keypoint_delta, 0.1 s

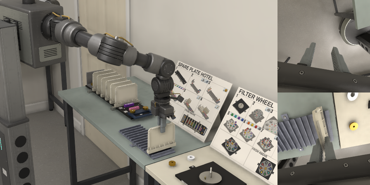R 100 828 1655, 0 100 0, 52 0 -85, 7. L -528 749 2572, 0 100 0, -3 0 -100, 40. Base. Camera 947, 0 37 93, 100 0 0

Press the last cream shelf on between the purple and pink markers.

R486481548502500494495500506 L499500501501501499501501499 B500500500
